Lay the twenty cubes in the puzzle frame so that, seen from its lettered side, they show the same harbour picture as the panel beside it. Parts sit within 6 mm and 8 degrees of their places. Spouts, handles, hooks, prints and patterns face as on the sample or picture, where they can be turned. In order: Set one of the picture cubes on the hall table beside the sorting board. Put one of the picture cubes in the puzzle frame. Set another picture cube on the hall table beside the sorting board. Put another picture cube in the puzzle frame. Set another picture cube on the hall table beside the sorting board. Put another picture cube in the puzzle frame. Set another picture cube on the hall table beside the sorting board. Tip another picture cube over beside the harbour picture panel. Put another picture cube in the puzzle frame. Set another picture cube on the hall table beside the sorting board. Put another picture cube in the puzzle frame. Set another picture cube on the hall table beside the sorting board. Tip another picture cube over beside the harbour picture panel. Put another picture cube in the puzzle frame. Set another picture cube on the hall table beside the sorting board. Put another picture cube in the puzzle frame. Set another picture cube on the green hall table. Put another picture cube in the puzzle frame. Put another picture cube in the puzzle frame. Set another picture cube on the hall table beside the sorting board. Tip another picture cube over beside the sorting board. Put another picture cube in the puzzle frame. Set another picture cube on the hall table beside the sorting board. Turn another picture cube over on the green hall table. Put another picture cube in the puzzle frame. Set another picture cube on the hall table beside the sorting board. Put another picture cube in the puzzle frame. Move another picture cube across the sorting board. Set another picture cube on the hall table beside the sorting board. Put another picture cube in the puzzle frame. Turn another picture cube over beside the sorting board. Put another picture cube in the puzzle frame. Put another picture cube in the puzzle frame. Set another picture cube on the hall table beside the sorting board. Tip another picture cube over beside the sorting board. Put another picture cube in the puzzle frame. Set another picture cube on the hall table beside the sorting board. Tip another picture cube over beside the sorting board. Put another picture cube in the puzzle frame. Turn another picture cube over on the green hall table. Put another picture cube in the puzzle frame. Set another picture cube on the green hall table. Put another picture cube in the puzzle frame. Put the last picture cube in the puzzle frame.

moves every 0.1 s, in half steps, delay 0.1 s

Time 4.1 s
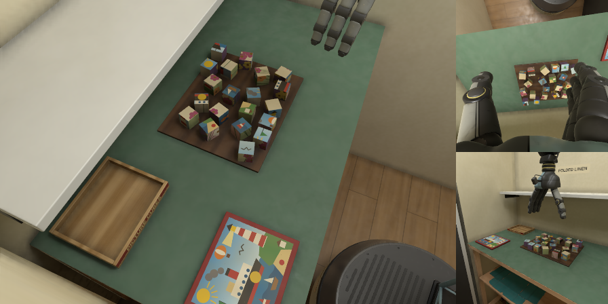C557 R564605404500600500444500417152t500408676i530590678m500590678r470590678e629461345

hold
Ri500503499r500503499
Ri500513494r500513494
Ri500521490r500521490
Ri500528482r500528482
Ri500521485r500521485
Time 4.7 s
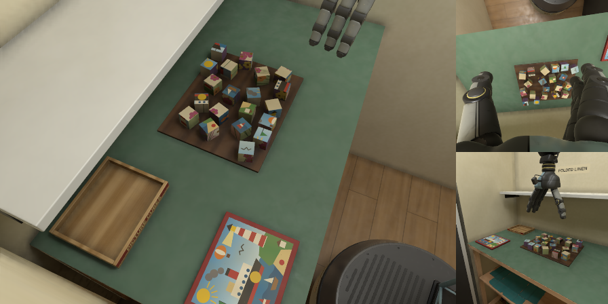C557 R564605404500600500444500417152t500408676i530606671m500590678r470606671e629461345

Ri500512490r500512490
hold
Ri500508494r500508494
Ri500507494r500507494
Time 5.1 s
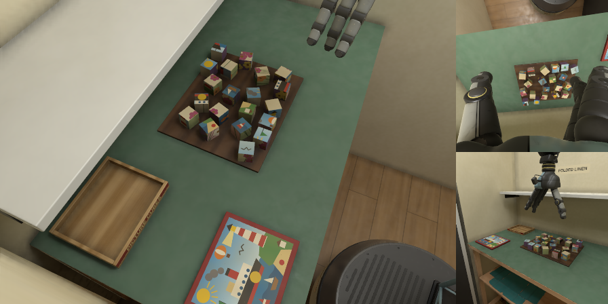C557 R564605404500600499444500417152t500407676i530618663m500590678r470618663e629461345

Rt500504500m500497500
Rt500507500i500503497m500493500r500503497
Rt500510500m500490500
Rt500511500m500489500
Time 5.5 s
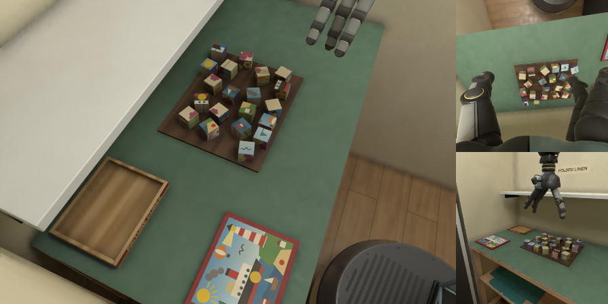C557 R564605404500600499444500417149t500412676i530624658m500585679r470624658e629461345

Rt500510499m500489499
Rt500508499m500489499
Rt500507499m500490499
Rt500506500m500490500
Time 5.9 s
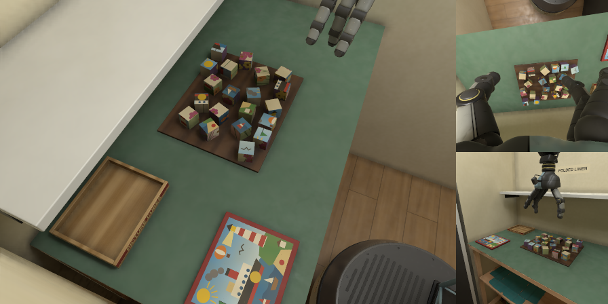C557 R564605404500600499444500417124t500424676i530625657m500571678r470625657e629461345

Rt500507500m500489500
Rt500507500m500488500
R499502498t500508500m500488500
R497504495500502500500t500509500m500488500
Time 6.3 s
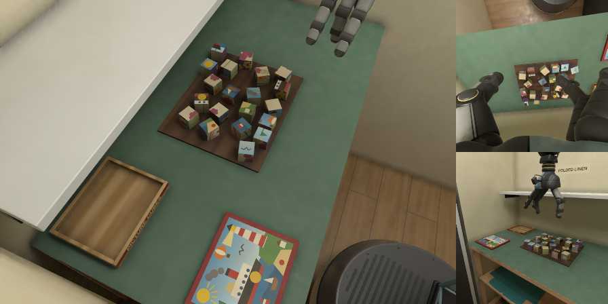C557 R564605404500600500444500417104t500431676i530625657m500558678r470625657e629461345

R496508493499504498500t500509500m500488498
R492512490499504498500t500509500m500488493e495508511
R489516487499504498500t500509500m500488488e496510516
R487518485499506496500t500509500m500489485e496510518
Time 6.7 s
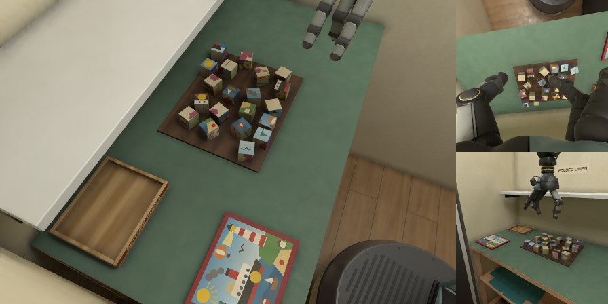C557 R562607403501600499442500418080t500440676i530625657m500543674r470625657e628461346

R484520480499508496500t500510500m500490489e492512519
R481524477499510496500t500510497m500496493e489514520
R477528474499510496500t500511492m500497498e489516522
R476528472499512496500t500511487m500497499e488518526
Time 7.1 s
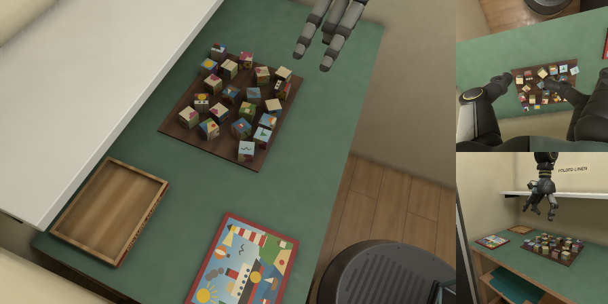C557 R559611399504600498437501422058t500451675i530625657m500532660r470625657e626464350

R474530469499512496500t500511484m500497500e487520528
R473530467501514496500t500510488e487520528
R472532463501514496500t500507496e485522529
R470532462501514496500t500502504i500496503m500491497r500496503e485524529
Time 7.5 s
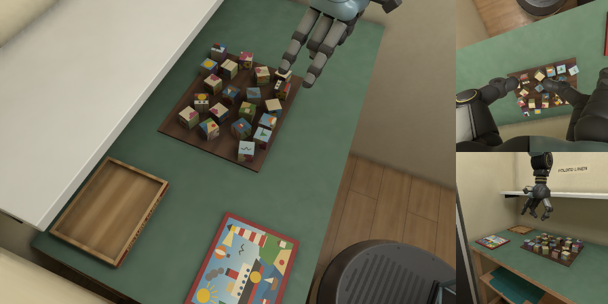C557 R554618392508600497431504428041t500465659i530625657m500529660r470625657e624468355

R466534461500516498500t500496503i500501500m500499500r500501500e485528531
R464532459502516499500t500499498m500501500e485528531
R465530457502516499500t500502496e485528531
R465528455502516499500t500503497e485530531
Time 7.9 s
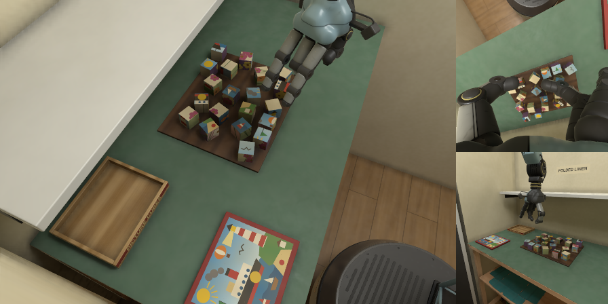C557 R547624384510600498423506436039t500464660i530624657m500527659r470624657e620473361

R463530455502518500500e485532531
R461528454501518502500t500503500e485532531
R461524454503518503500e485532531
R461522454503518503500e485532529
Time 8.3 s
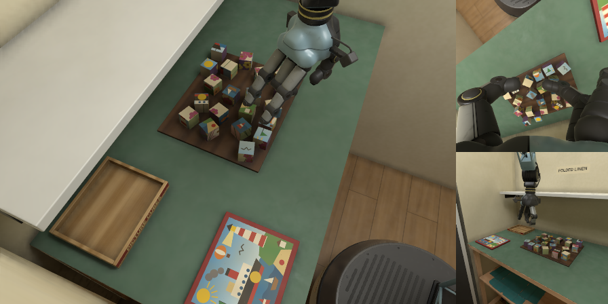C557 R540630375510600498416507446038t500468658i530625657m500529660r470625657e616479367

R461520454503518505500e485532527
R461518456501516506500e488532526
R463516456501516506500e488530526
R462514458501516506500e488530526
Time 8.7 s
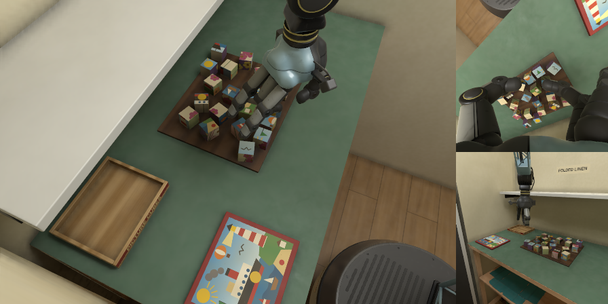C557 R532634366507600499410506457036t500469658i530625657m500529660r470625657e613486373

R464510459501516506500e489530522
R466508461501516506500e491528521
R469506464500516508500e492526519
R472506469500514508500e492524519
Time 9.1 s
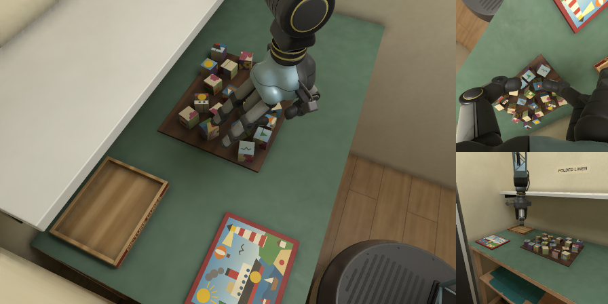C557 R525636358503600500405503468036t500469658i530625657m500529660r470625657e610492377

R474504471501512506500e494522517
R478502472499510506500e493520513
R479502477499510506500e495516511
R484500480499508506500e496514509
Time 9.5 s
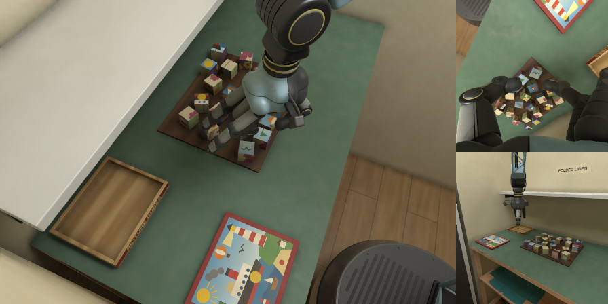C557 R520637353499600500403499475036t500469658i530625657m500529660r470625657e608496380

R487500485499508504500e496514507
R490500489e499510506
R494500492500504502500e499506504
R497500495
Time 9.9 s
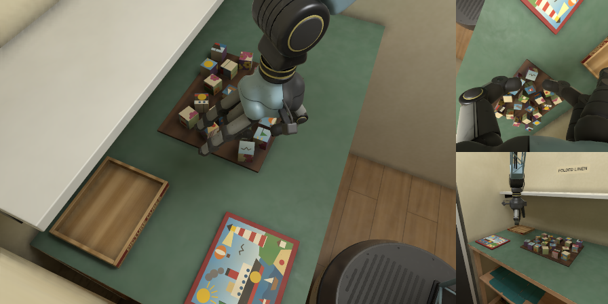C557 R517637349496600499402496480036t500469658i530625657m500529660r470625657e608499382

hold
hold
hold
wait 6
Re504510509
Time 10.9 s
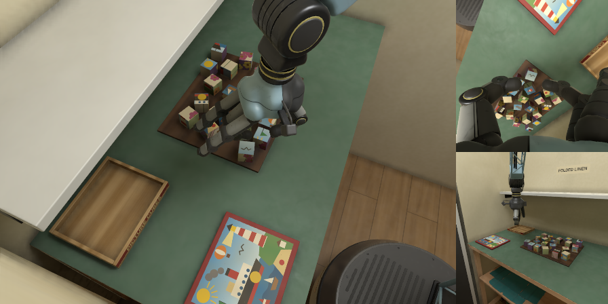C557 R517637349496600499402496481036t500469658i530625657m500529660r470625657e608499382

Re509524523
Re515538532
Re516544537
Re516548537
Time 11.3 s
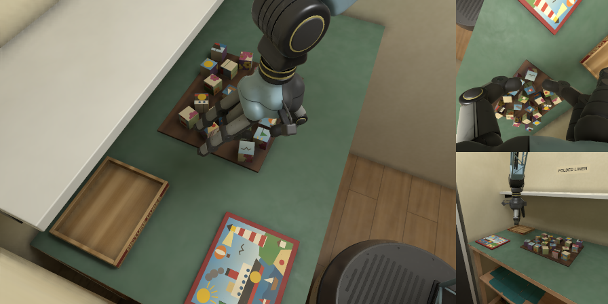C557 R517637349496600499402496481036t500469658i530625657m500529660r470625657e609503385

Re515548534
Re515550534
Re515552534
R500500500e513554532
